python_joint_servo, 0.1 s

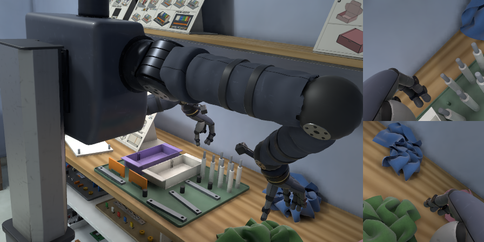R joints 54 95 -99 129 13 -42 87, 359 -403 152, 0 0 -100, 98 -19 0, 96, tips 15 -12 123, 21 106 124, 4 106 125, -13 107 122, -28 104 102. L joints 35 10 -43 91 13 -78 30, 580 20 162, 0 1 -100, -97 26 0, 30, tips 15 -25 125, 24 -69 125, 6 -69 125, -10 -41 65, -21 -39 60. Torso joints 830. Base. Camera -450 -694 653, 74 60 -31, 65 -76 8
right.servo_j([0.943, 1.656, -1.720, 2.254, 0.230, -0.733, 1.525])
right.gripper.move(0.096)
right.move_thumb(0.015, -0.012, 0.123)
right.move_index(0.021, 0.106, 0.124)
right.move_middle(0.004, 0.106, 0.125)
right.move_ring(-0.013, 0.107, 0.122)
right.move_little(-0.028, 0.104, 0.102)
left.servo_j([0.608, 0.174, -0.758, 1.591, 0.227, -1.355, 0.517])
left.gripper.move(0.030)
left.move_thumb(0.015, -0.025, 0.125)
left.move_index(0.024, -0.069, 0.125)
left.move_middle(0.006, -0.069, 0.125)
left.move_ring(-0.010, -0.041, 0.065)
left.move_little(-0.021, -0.039, 0.060)
torso.move(0.830)
base.move(0.000, 0.000, 0.000)

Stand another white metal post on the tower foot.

right.servo_j([0.943, 1.656, -1.721, 2.255, 0.228, -0.734, 1.526])
left.servo_j([0.610, 0.152, -0.773, 1.547, 0.224, -1.309, 0.504])
left.gripper.move(0.029)
left.move_middle(0.006, -0.070, 0.126)
left.move_ring(-0.010, -0.041, 0.066)
